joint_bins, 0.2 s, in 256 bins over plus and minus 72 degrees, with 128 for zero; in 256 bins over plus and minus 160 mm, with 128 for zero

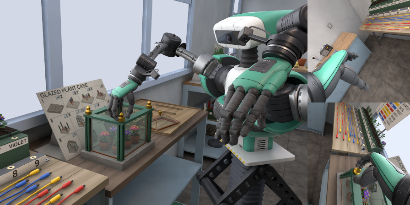R joints 128 44 -116 118 79 -57 59, 479 -76 216, 0 -2 -100, 94 33 -1, 32, tips 15 23 124, 23 70 126, 6 70 126, -10 39 63, -21 39 58. L joints 72 125 -36 121 102 -80 30, 299 485 372, 0 1 -100, -91 -42 0, 96, tips 15 12 123, 21 -106 124, 4 -106 125, -13 -107 122, -28 -104 102. Torso joints 288. Base. Camera 562 937 550, -19 -95 -26, -98 18 5

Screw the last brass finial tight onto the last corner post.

119 134 135 120 152 137 72 86 128 128 128 128 128 128 128 128 128 128 128 128 128 128 129 128 128 128 128 128 128 128 255 128 128 128 128 128 128 128 128 128 128 128 128 128 128 128 128 128 128 128
